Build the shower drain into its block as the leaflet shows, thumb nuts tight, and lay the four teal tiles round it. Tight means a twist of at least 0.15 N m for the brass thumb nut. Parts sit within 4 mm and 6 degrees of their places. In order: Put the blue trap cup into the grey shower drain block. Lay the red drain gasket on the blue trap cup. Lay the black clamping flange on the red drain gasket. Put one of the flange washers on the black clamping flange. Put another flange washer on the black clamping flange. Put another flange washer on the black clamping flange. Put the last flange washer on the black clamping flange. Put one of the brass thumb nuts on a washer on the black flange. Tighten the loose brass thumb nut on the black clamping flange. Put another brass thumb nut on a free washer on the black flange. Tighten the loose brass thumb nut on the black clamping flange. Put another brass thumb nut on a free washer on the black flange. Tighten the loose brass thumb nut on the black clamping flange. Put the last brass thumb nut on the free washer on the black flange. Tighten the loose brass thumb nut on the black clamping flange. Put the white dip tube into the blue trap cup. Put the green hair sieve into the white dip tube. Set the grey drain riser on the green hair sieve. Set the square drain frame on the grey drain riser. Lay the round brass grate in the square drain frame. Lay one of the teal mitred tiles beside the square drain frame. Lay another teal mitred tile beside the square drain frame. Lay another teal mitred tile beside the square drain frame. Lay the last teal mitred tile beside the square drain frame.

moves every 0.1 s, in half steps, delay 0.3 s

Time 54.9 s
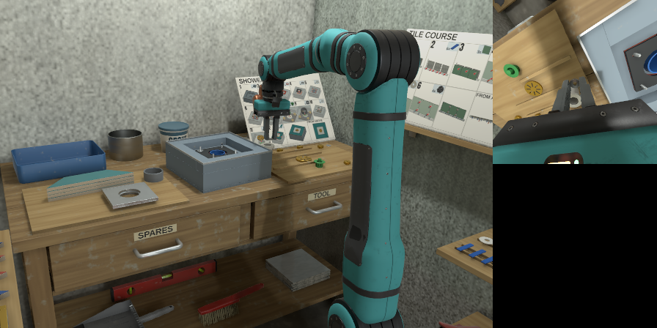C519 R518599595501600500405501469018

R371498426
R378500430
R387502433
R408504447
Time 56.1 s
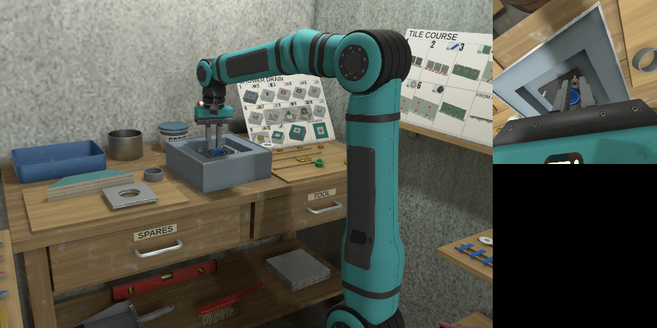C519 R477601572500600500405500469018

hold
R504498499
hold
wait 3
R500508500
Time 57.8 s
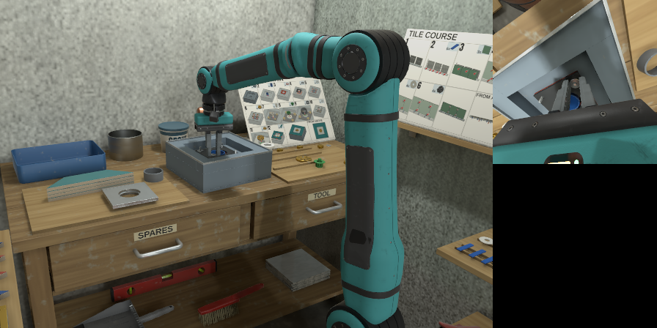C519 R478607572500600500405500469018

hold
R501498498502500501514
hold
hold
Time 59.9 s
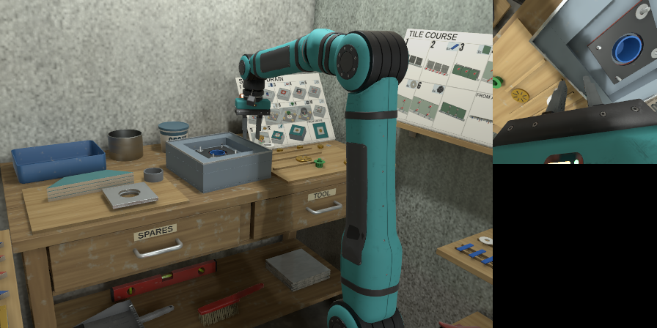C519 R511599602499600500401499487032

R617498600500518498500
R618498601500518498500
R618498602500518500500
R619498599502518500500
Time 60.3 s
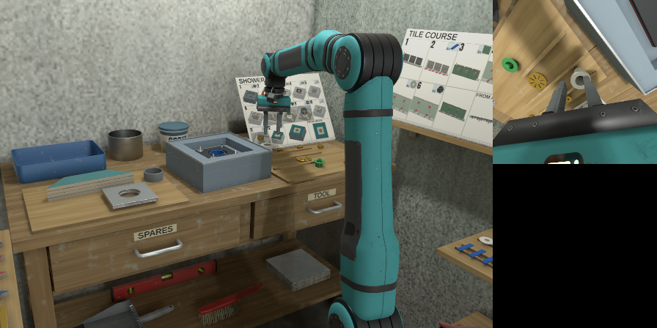C519 R527599616499600500400499496032

R617498599502518500500
R617498598502518498500
R616498599502518498500
R617502601500518498500
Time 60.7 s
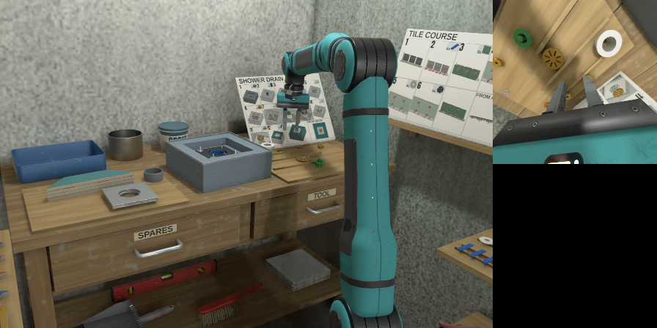C519 R548599634499600500400499507032

R615508598500518498500
R614524596500518498500
R608540593502518500500
R594562581502516500500
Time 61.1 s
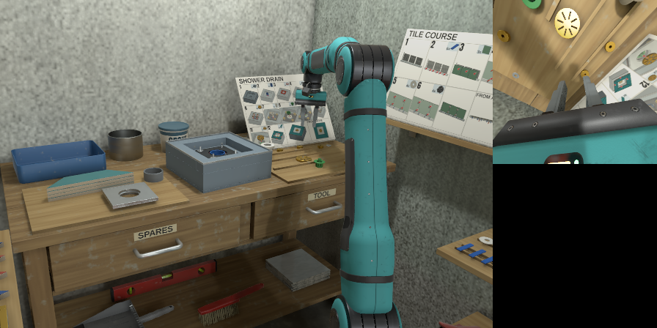C519 R566600650499600500401499516032

R576580565502512500500
R552584543
R529574523501504498500
R513548509
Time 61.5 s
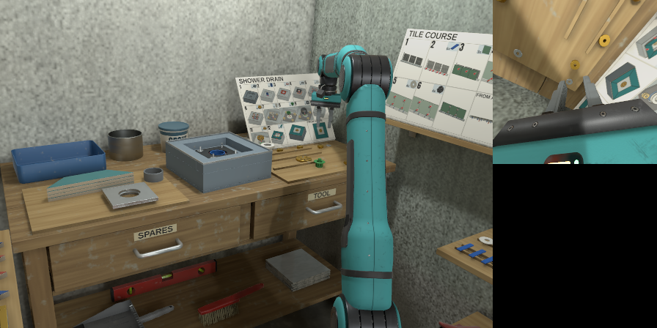C519 R582606664499600500403499525032

R504524501
hold
hold
hold
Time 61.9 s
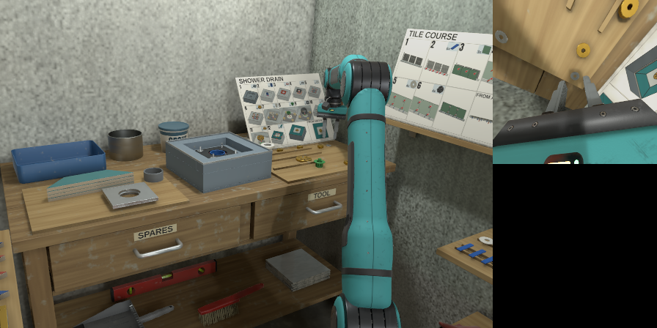C519 R587618668500600500404500528032

hold
hold
hold
R497496497
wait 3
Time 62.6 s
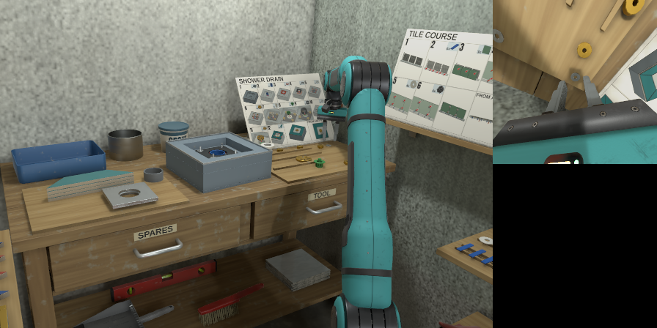C519 R587618668500600500404500528032

hold
R499508498
R499522498
R498530499
R498530499
R499520498
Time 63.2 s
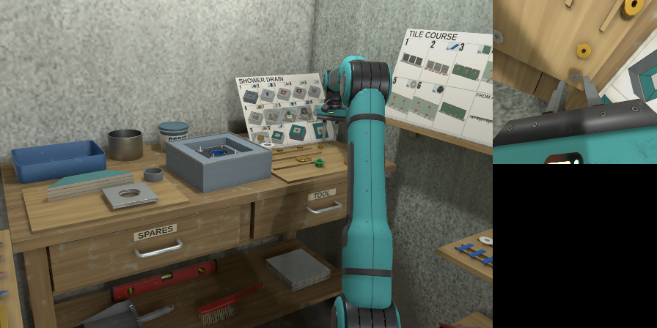C519 R587619668500600500404500528032

hold
hold
R499500496
R499498496500500500483
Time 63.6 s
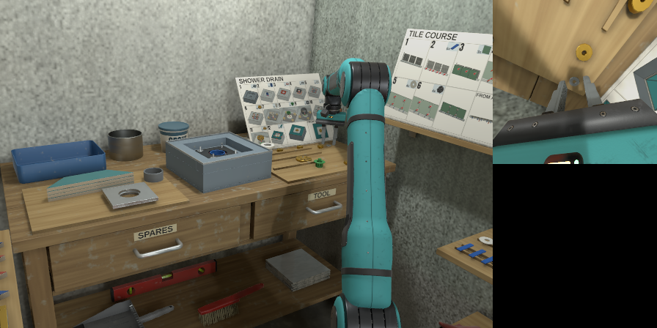C519 R587624668500600500404500528032

hold
R499496498
hold
hold
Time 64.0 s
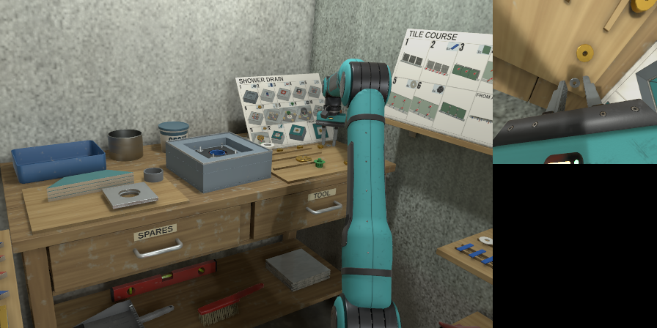C519 R587624668500600500404500528018

R499496498
R499494498
R499486498
R499476498
R499470498
R499468496
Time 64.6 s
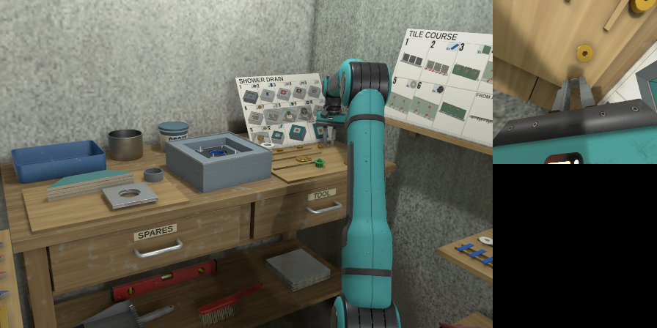C519 R587624668500600500404500528018

R499476498
hold
hold
hold
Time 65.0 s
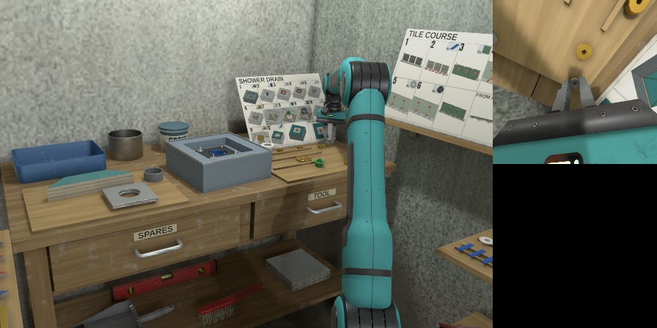C519 R587620668500600500404500528018

hold
R498474494
R493452492
R479422479
R460408464
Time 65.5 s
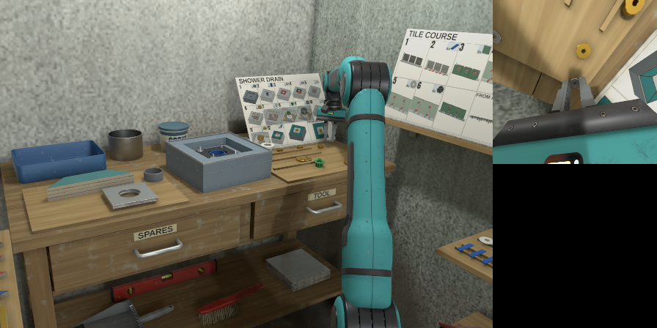C519 R587619668500600500404500528018

R437410441
R417422422
R402444408
R394462402
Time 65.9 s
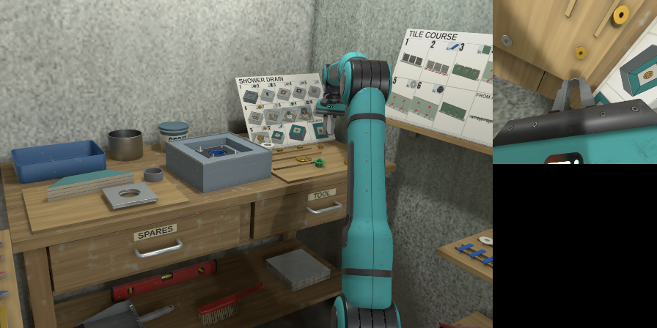C519 R584611666500600500404500528018

R391478398
R389486397
R388492395
R388494395
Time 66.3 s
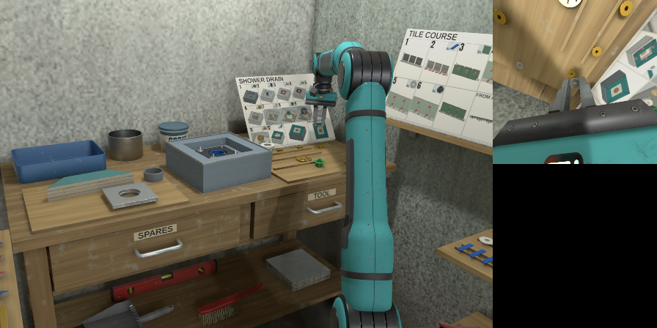C519 R569600652501600500404501528018

R388498395
R388498395
R388498395
R388496395
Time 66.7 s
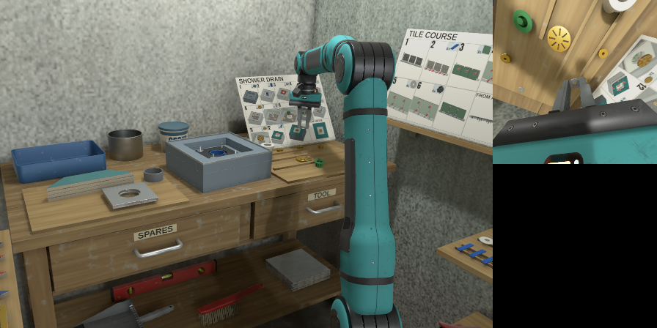C519 R551599636501600500404501528018

R388496395
R388496395
R386496395
R386498395
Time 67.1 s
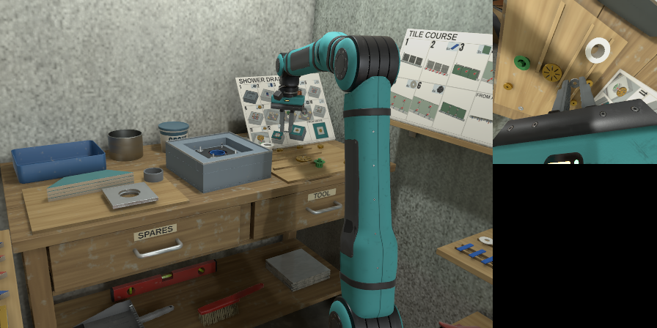C519 R536600623501600500404501528018

R388498395
R389500397
R394500401499500502500
R403502409
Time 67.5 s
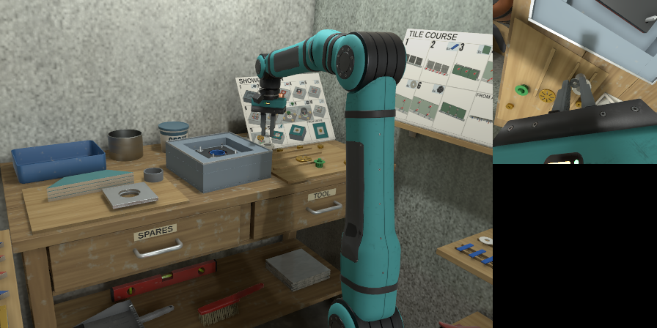C519 R517599605501600501404501528018

R420504425
R440504443
R462504463
hold
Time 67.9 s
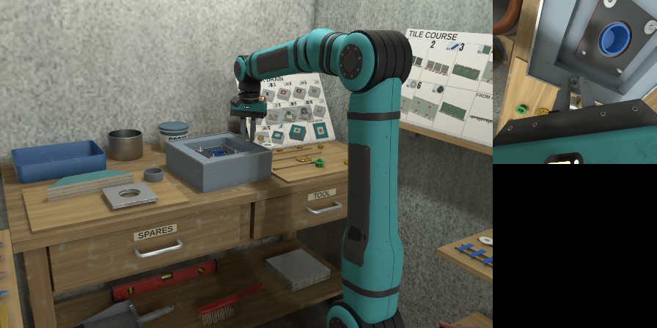C519 R501600590501600500404501528018

hold
hold
R499498498
hold
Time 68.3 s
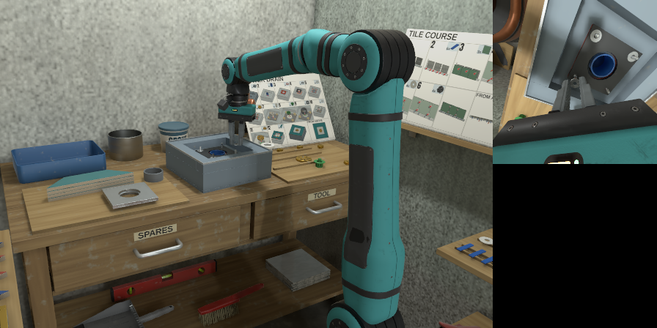C519 R495601584500600500404500528018

hold
hold
R502498499
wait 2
R502510499
R502520499
R502524499
R502522499
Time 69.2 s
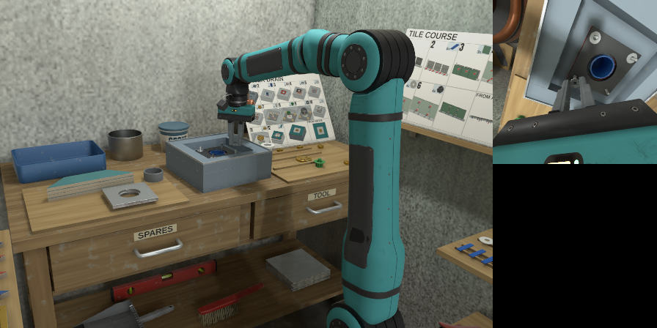C519 R494601584500600500404500528018

R501520498
R501518498
R501518498
R501518498
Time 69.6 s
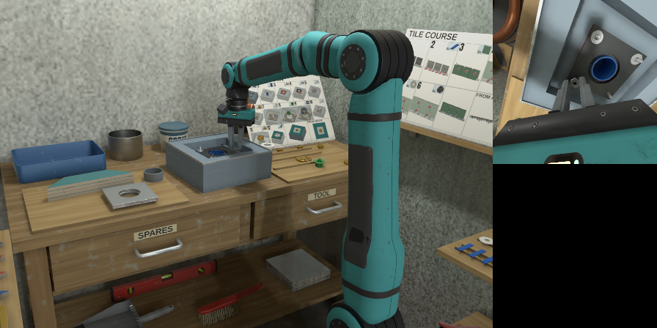C519 R495605584500600500404500528018

hold
hold
hold
hold
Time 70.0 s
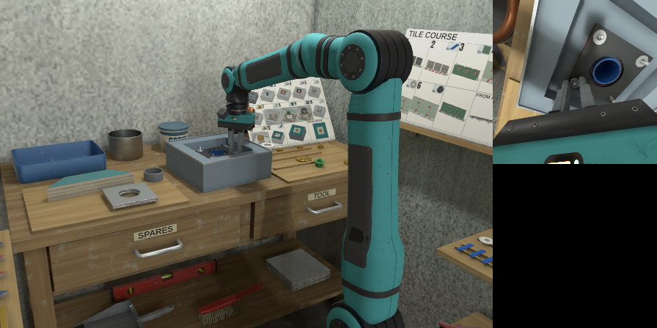C519 R495608584500600500404500528018

R500498500500500500514
hold
hold
hold
R501494498
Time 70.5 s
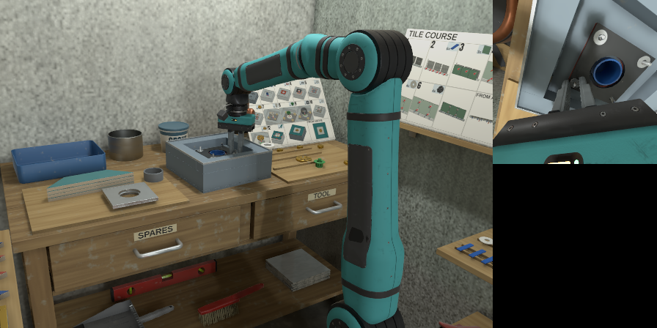C519 R495609584500600500404500528026

R501476498
R506456500
R531446512500496500500
R564450525500490500500
